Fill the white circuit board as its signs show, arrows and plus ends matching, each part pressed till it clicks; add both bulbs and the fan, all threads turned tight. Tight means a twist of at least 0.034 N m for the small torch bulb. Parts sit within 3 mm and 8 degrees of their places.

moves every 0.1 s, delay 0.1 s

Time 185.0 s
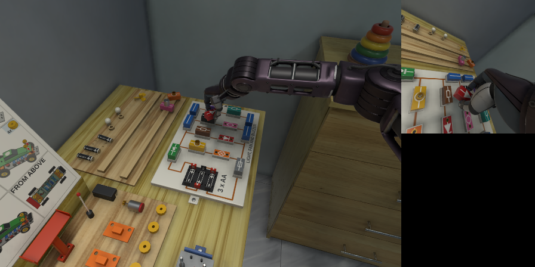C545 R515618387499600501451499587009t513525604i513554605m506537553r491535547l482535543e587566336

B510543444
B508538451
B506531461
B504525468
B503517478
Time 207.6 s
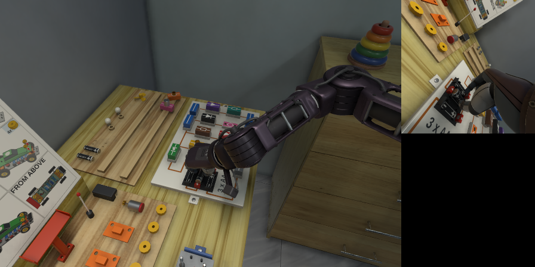C545 R501631344509595529404500529007t513526604i513553605m505536561r492534554l482533548e578577360

R502500503479500506500t500503500i501495500m500500501
R502501502480500506500t500503500i501495500
R501502500487500504500t500503500i501495500
R500503500t499503500i500495499
R500504500t499503500i500496499
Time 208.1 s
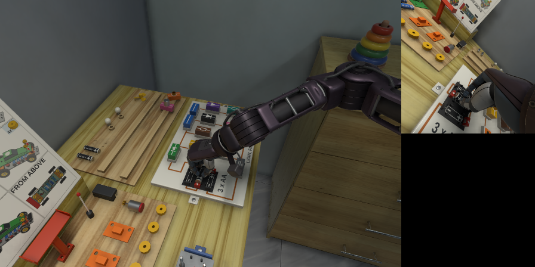C545 R501632344500600500404500529000t513530604i514545606m505536563r492533556l482532550e585577363

R501506499t500504500
R501508499t500504500
R502510499t500504500i500501500
R502514499t500502499i500499499
R502514500t501506498i501493498m500500498r500500498l500501499
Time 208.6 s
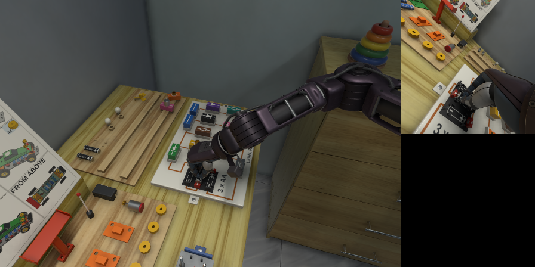C545 R501635344500600500404500529000t512534605i514545605m505536563r492533556l482532550e585578363

R502512500t501506497m500500497l501501498
Rr500500497
Rm500500497l501500498
Ri501493497m500500497r500500498l500500498
R502510500
R502504500
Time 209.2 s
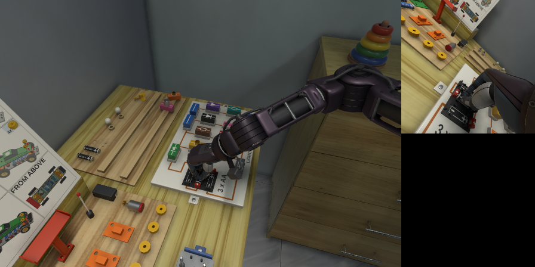C545 R500635344498600500404498529000t512534604i514544605m505537558r492533552l482533547e585578363

R502498500r500501499l500501499
R502495500
R502491499m500500499
R500486498502496501500t501506498i502492497m500501499r499501499
R497483498504491502500t501507498m500500499l500500499
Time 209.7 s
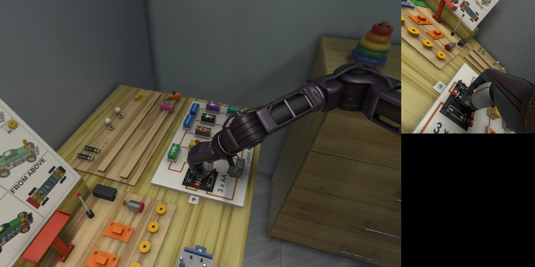C545 R501633344500600501404500528000t513535603i514543605m505537557r492534551l482534546e585577364

R493484498507485503500t501502499i501497498m500500501l500499500
R489485498510479504500t500494500i499506500m500500504r500500502l500500501
R487486497511475505500t500488501i498513501m500500505r500501503l500499505
R486488497511474505500t500488501m500500505
R485489498511475505500m500500502r500500502
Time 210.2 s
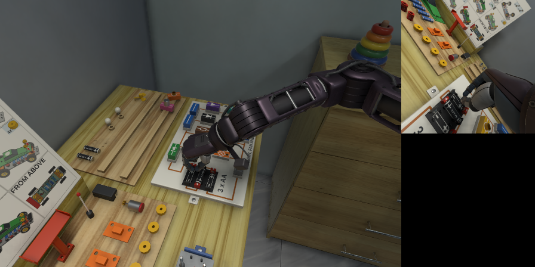C545 R496625344491599514400492494004t513528604i514551605m505537560r491535553l482533548e585576363

R485489498511475505500m500500501e496496498
R485489498511475505500e494496497
R485490498511475505500r500499501e492497496
R485490498511476505500e493497496
R487491499510479505500
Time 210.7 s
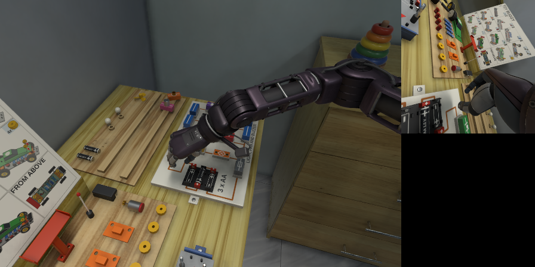C545 R487620344474593525414490451012t513522604i513556606m505537562r491535554l482533550e581574362

R492494499507486503500r500499501
hold
R501499499
R501499499500500501500
R501499499
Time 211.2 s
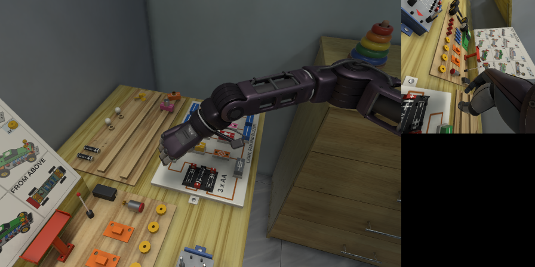C545 R484618344467590528423491436012t513522604i513556606m505537562r491534556l482533550e580574361

hold
hold
hold
R501500499
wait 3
B501497501
B505490504
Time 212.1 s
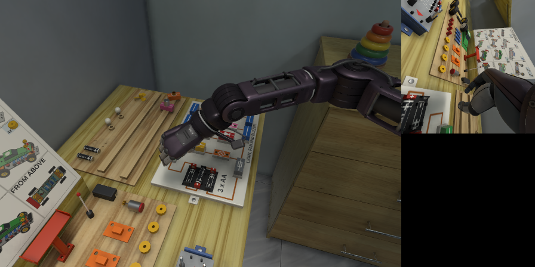C545 R483618344466590528423491436012t513522604i513556606m505537562r491534556l482533550e580574361

R501500500 B511479508
B518468512
B523459515
R499501500500500499500 B527452518
B530446521
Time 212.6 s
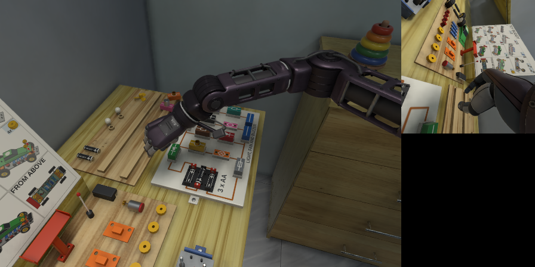C545 R469618353465590526426491433012t513522604i513556606m505537562r491534556l482533550e564574375

R499500499 B531443522
B532442522
B531444521
B530447520
B526452518
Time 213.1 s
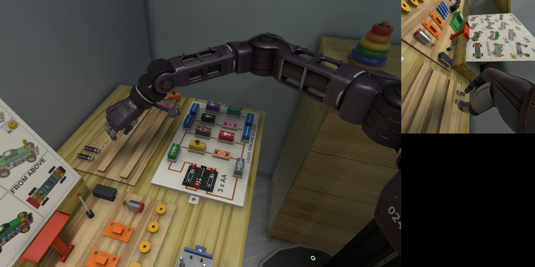C545 R442618368464590523432491427012t513522604i513556606m505537562r491534556l482533550e536574396

B521461515
B516470512
B511480508
hold
hold
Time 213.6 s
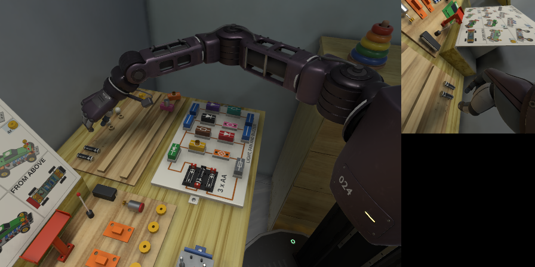C545 R429618374463590522435491425012t513522604i513556606m505537562r491534556l482533550e522574406

hold
hold
hold
hold
hold
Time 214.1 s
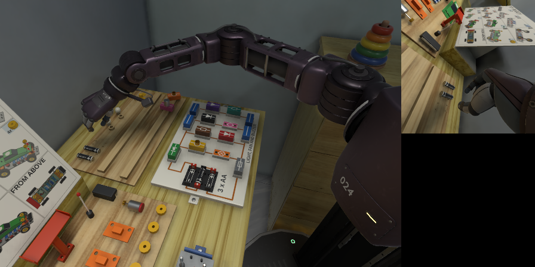C545 R430618373463590522434491425012t513522604i513556606m505537562r491534556l482533550e522574405

hold
R496509497503492502500
R490519496507484505500
R485528495509478506500
R485529495509477507500
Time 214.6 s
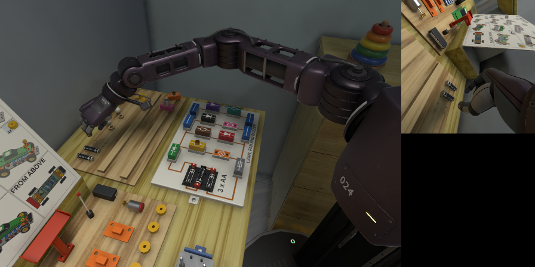C545 R426625372454587521450494414012t513522604i513556606m505537562r491534556l482533550e519578402

R490528496508480506500
R495524498506486505500
R499514499504492503500
R500505499502497501500
hold
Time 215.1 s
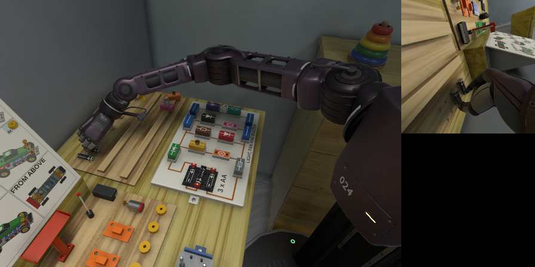C545 R422635371445582517470500404012t513522604i513556606m505537562r491534556l482533550e515585397

hold
hold
hold
R501498499
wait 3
R501503500
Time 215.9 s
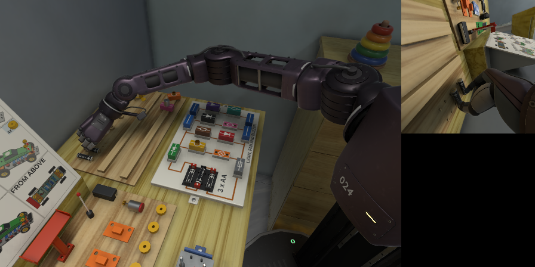C545 R422634371445582517470500405012t513522604i513556606m505537562r491534556l482533550e515584397

R501507500
R501509499
R501508499t500505500i500494500
R501506499
R501505499t500505500i500493499
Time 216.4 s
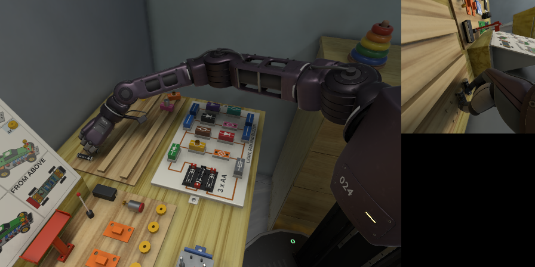C545 R422639371445582517470500405007t513525604i513552606m505537562r491534556l482533550e515587396

Rt500504500i501493500
Rt500501500i500497500
Rt501505499i501494498r500500499
Rt501510497i501490496m500500497r500500498l501500498
R501499500t501512496i502487495r500500497
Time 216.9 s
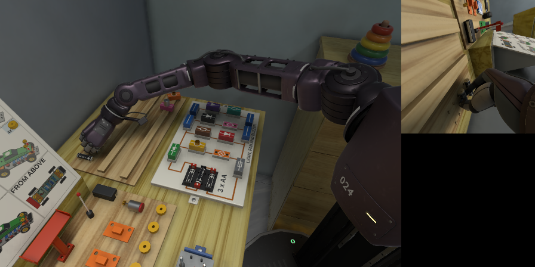C545 R422639371445582517470500405004t513527605i513549606m505537562r491534555l482533550e515587396

R501492500i502488495
R504485499500499500500t502512496i503486495m500500497r500500498l501500498
R517480493500493500500i502487495r500500498
R534481487500486500500t501509497i501491497m500500497r500500498l500500498
R548485483500481500500t501508498i500492498m500500497r500500498l500500498e526488527
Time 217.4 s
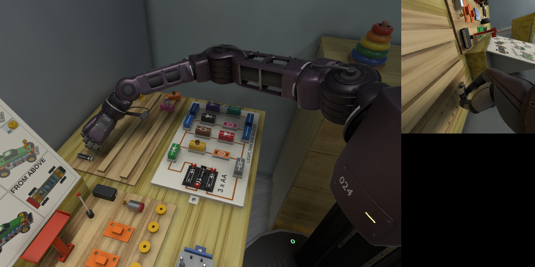C545 R428633369444582512479500402003t513527604i513548605m505537557r492533551l482533547e519584402

R557490480500478500500t501509497i501491497r500500498e529487527
R561494478500477500500t501511497i502489496m500500498r500500498l500500498
R561495477499477500500t501512497i502488496m500500498r500501498
R562495477499477500500t501513496i502488495l500501498
R561495477500476500500m500501498
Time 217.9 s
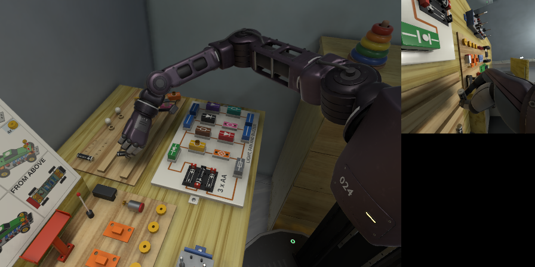C545 R458629357442581490518500402003t513527604i513548606m505537554r492534549l482533544e534578414

R560497478500476499500r500501499
R556500479500478499500l500501499
R540508484499484499500
R523514491499490500500
R509511496500495500500t502511497i502489497r500501499
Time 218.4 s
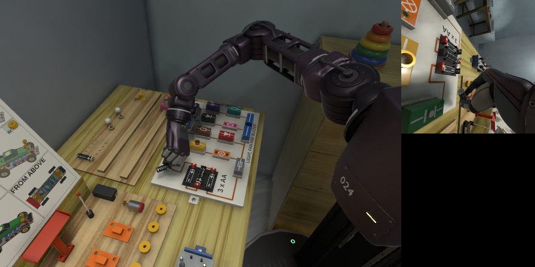C545 R481631349448581473547500412004t513527604i513548605m505538553r492535548l482535543e542576417

Rt501507498i501493498
Rt501506498i501494498m500499502r500501501l501500501
R500500499500500499500r500500502l501499502
Rm500499503
hold
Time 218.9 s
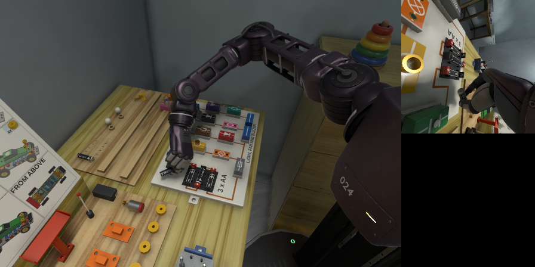C545 R482633348449582472549500413004t513527604i513549606m505537555r492535549l482534544e541576417

hold
hold
hold
R500500498
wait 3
R501504499499499501500
R501508499499498502500
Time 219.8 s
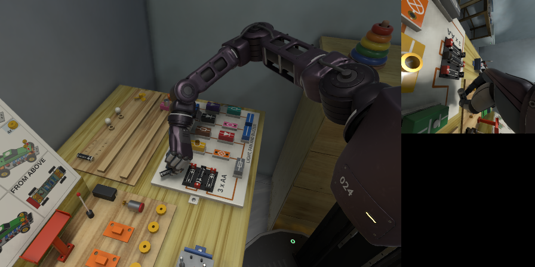C545 R482633348449581472549500413004t513527604i513549606m505537556r492535549l482534544e541577417

R501510499
R501508499
R501506499
R500504499
hold
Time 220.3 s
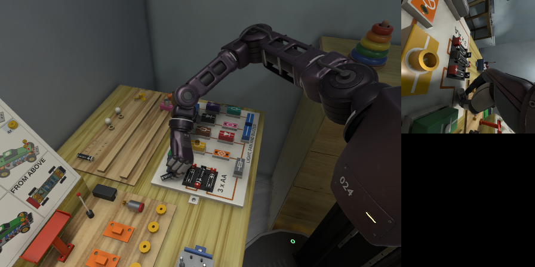C545 R482637348449580470550500414004t513527604i513549606m505537556r492535549l482534544e540578416

hold
hold
Rt500503499i500497499
Rt500499500i500499500
Rt500498500i500502500
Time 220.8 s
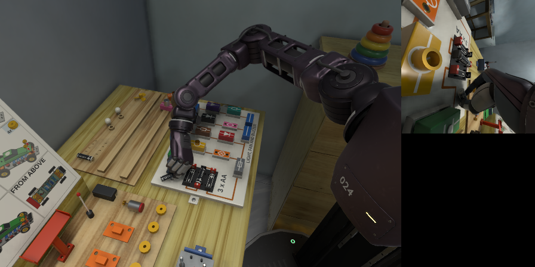C545 R482637348449580470550500414004t513526604i513549606m505537556r492535549l482534544e540578416

Rt500496500i499504500
Rt500495500i499508499m500500502r500500501l500500501
Rm500501503r500499504l500500502
Rt500499500i500504500m500501503l500500503
Rm500501503r500499504
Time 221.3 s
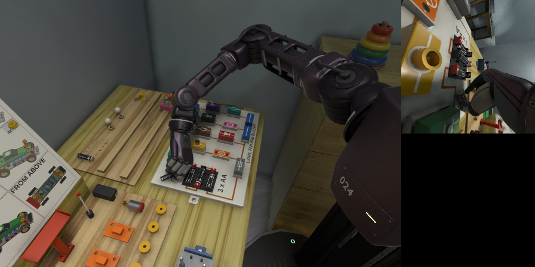C545 R482637348449580470550500414014t513521604i512556605m505537558r492535551l482534546e540578416

R501495499r500499503l500500502
R501486499r500500502
R498479497498505499500m500500501l500500501
R494476492495515495500r500500501l500500501
R490476487493523491500
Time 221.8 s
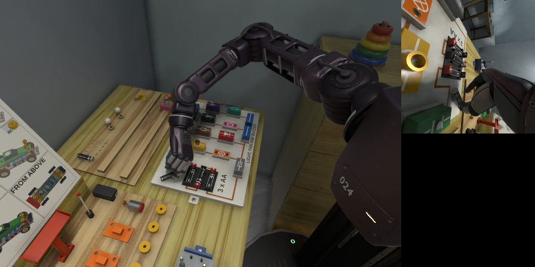C545 R481631347448581471546498411013t513522604i513557606m505538560r492534555l482534548e542576417

R486477484492527490500m500499501l500499502
R484479482491529490500
R483481481491530489500
R484482480491529489500m500500501
R483482480491529489500
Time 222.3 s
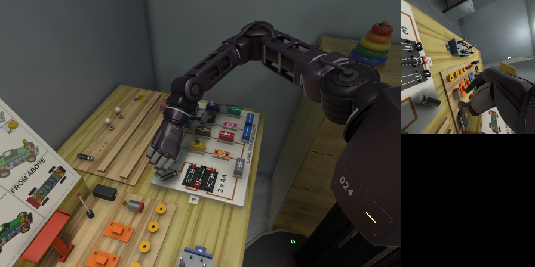C545 R474621340452586484497480402013t513522604i513557606m506537561r492534556l482533550e538576416

R482482480490529489500
R482482481490530490500e479502487
R482482481491530490500
R481481481491530490500
R481482482491530490500
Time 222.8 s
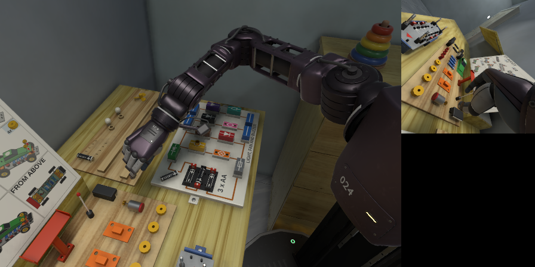C545 R464612330463592491446471421013t513522604i513557606m506537562r492534556l482533550e526578408

R482482483491530490500
R483483483491528490500
R485484483492526491500
R489488487494520493500
R495493493497510497500
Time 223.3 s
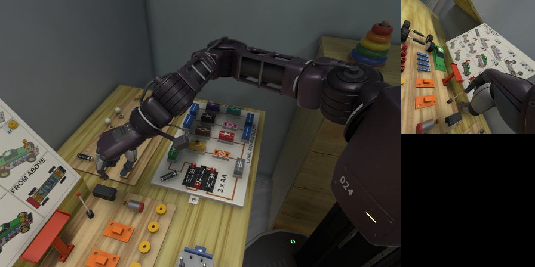C545 R456604322476597492411474462013t513522604i513557606m506537562r492534556l482533550e512580395

hold
hold
hold
hold
hold
R501500500 B499505494
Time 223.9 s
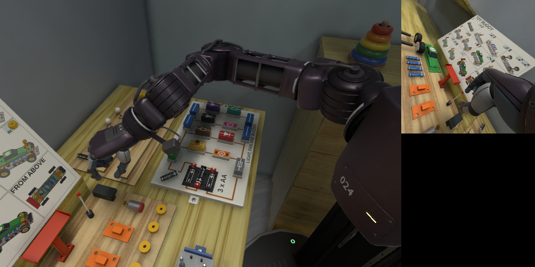C545 R455603321477597491409475467013t513522604i513557606m506537562r492534556l482533550e512580394

B497513482
B494522468
B493531456
B491539445
B490546436
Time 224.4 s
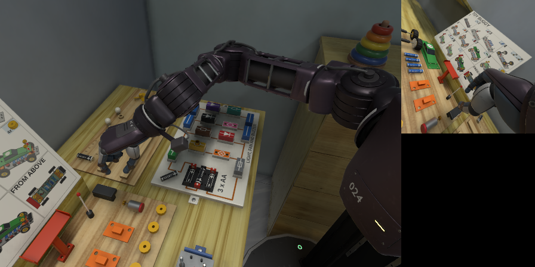C545 R461603327476597494406475476013t513522604i513557606m506537562r492534556l482533550e528580393

B489550430
B490554424
B490556422
B489557421
B489555422
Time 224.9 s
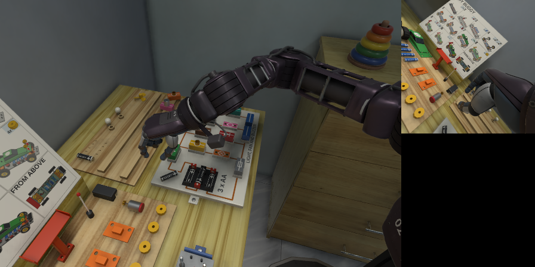C545 R480603336475597500403475502013t513522604i513557606m506537562r492534556l482533550e563580382

B489552426
B490548432
B491543440
B493536449
B494527461
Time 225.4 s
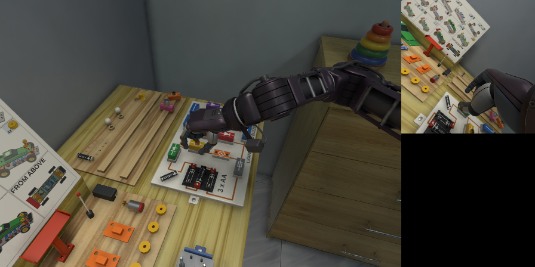C545 R500603340476597507407475526013t513522604i513557606m506537562r492534556l482533550e591580365

B495518475
B497509488
hold
hold
hold
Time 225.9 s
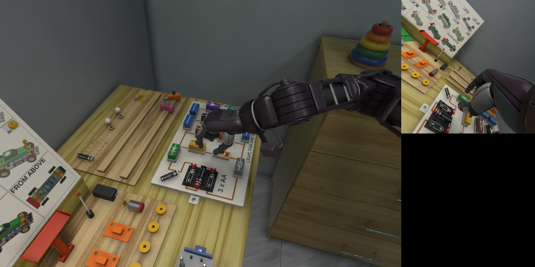C545 R505603340476597508409475532013t513522604i513557606m506537562r492534556l482533550e596580361

hold
hold
hold
hold
R492507502497506500500
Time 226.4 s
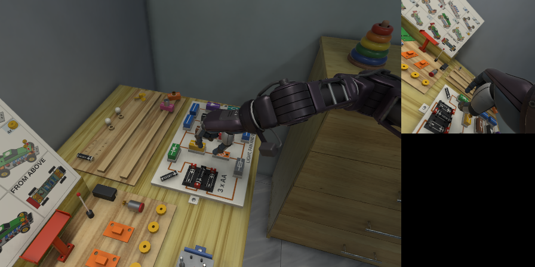C545 R505603340476597508408475532013t513522604i513557606m506537562r492534556l482533550e595580361

R484516504494513499500
R475524506491519498500e474506492
R471528508490523498500e469500490
R469529509489525498500e466496488
R469530509489525498500e464497485
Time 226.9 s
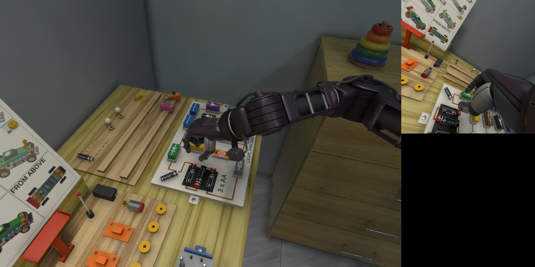C545 R494613344480598501421484559013t513522604i513557606m506537562r492534556l482533550e582582357

R471530509489524498500e464496483
R473531508490524499500e467496482
R481527505493518499500e476499485
R490522503495512500500e486504490
R497512501
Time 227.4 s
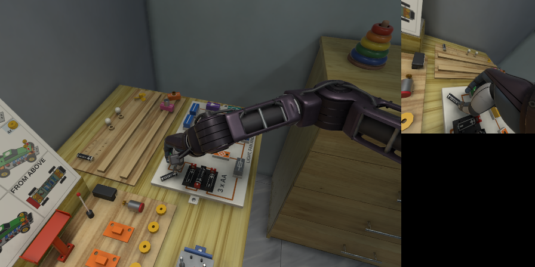C545 R482629348482598491449499586013t513522604i513557606m506537562r492534556l482533550e567581349

R500504500
hold
hold
R500505499
R500510499500500499500
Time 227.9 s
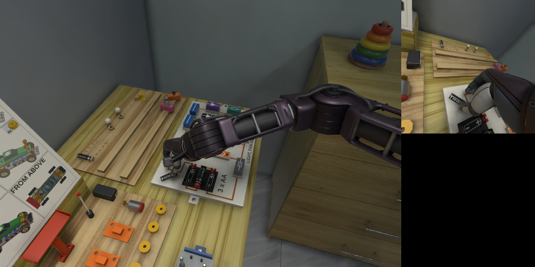C545 R481632348481598490451499587013t513522604i513557606m506537562r492534556l482533550e567582349

R500514499
R500513498t500504500i500494500
R500510498
R501505499t500504500i501494500
R501502500t500504500i501494500
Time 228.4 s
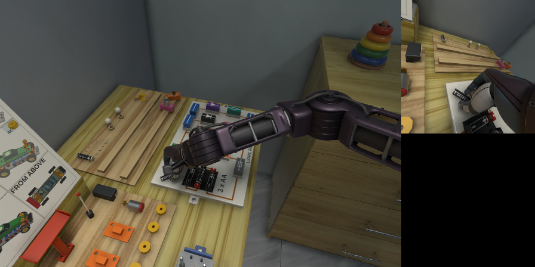C545 R481637348482598490451500587007t513525604i513552606m506537562r492534556l482533550e566585348

Ri501494500
R500500499t499500500i500497499
Rt500505499i501494498r500500499l500500499
R500499499t500510497i501491496m500500497r500500497l501500498
R501492499t501513496i502489496
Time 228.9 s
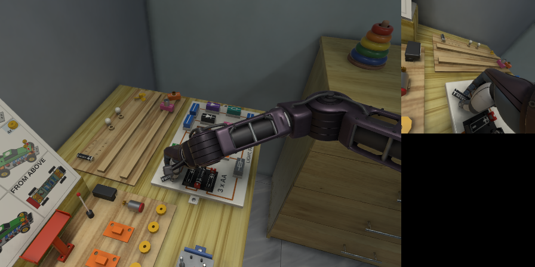C545 R481638348482598490451500587005t513526605i514548605m506537562r492534555l482533550e566585348

R501483499l501500498
R501476499502496499500t502513496i502488496m500500497r500500498l501500498
R503474498503491497500r500500498
R508481499504483495500m500500497r500500498l500500498
R514489501505476493500e515486512
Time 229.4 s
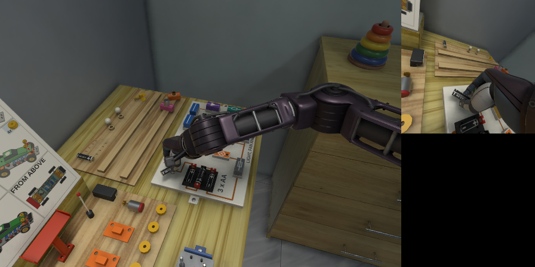C545 R483628348487599491440499580004t513527604i513548606m506537557r492534551l483533547e569580350

R517496502506472492500m500500498r499500498l500500498
R518498501507472492500
R518501500507472492500m500500498r500500498l500500498
R517502500506473492500
R514506501505478493500m500500498r500501498l500501499
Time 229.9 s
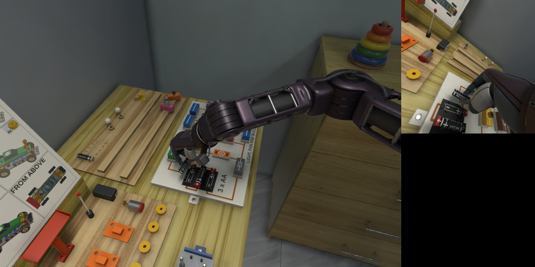C545 R492628349504600501410503543004t513527604i513548606m506537555r492533549l482533544e577576355

R509510500503484495500
R505508499502492497500
hold
hold
Rr500501499l500501499
hold
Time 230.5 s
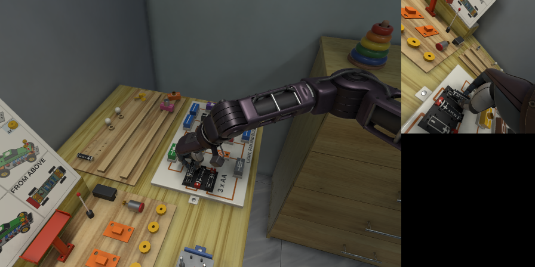C545 R495631350508600505405506529004t513527604i513548606m506537553r492535547l482535543e579577356

hold
R499504499500501501500
R498508498499502501500
R499510498
R500508498
R500505498499501501500
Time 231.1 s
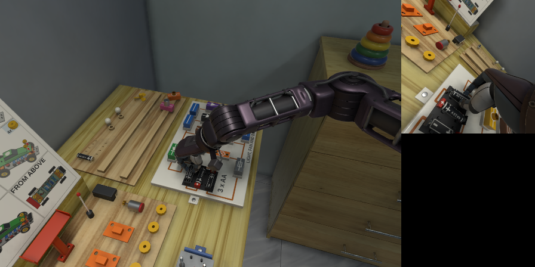C545 R494634349508600504405506531004t513527604i513548606m506537553r492535547l482535543e578579356

R500503497496501501500
R500502498493500502500
R500503499490500503500
R500502499488500504500
R501502499489500503500
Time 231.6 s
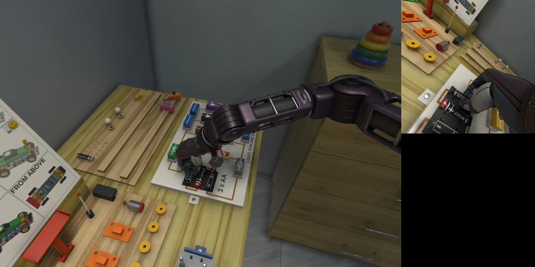C545 R494636349503599490405506531004t512527604i513548606m506537553r492535547l482535543e581581356

R500502499493500502500
R500502498
hold
hold
R500500498503500499500t502506498i501494498
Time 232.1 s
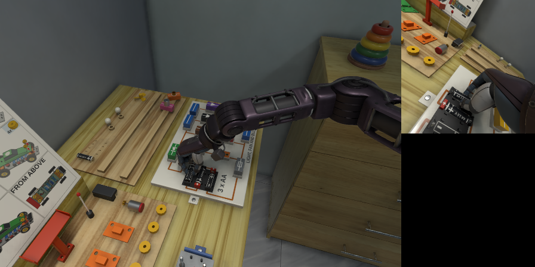C545 R494636349501599484405506531004t512527604i513548606m506537553r492535547l482535543e582582357

R500500498505500498500t500501500i500500501
Rt500498500i500502500
Rt500496500i500504500
R501500499501500500500t500496500i499504499
hold
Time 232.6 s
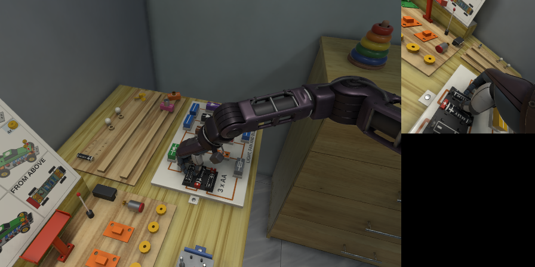C545 R494636349503599489405506531009t512523604i513551606m506537553r492535547l482535543e581582356

Rt500501500i499504500m500500502r500500503l500500502
R500497499m500499506r500499503l500499503e501494501
R500490499t501502500i500502500r500499506l500498505e500492501
R501483499m500500503
R503485502m500500502l500500503
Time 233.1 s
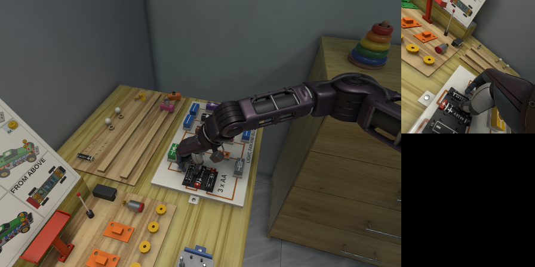C545 R494633349503599489405506531010t512524604i513556606m506536559r492534552l482533547e581579357

R504491506t500505500i500494500m499500504r500500503l501500503
R503496505503500501500
R502499501506499502500i501493500
R501501498508499502500t500504500i501493500
R501501497508500502500t500504500i501493500
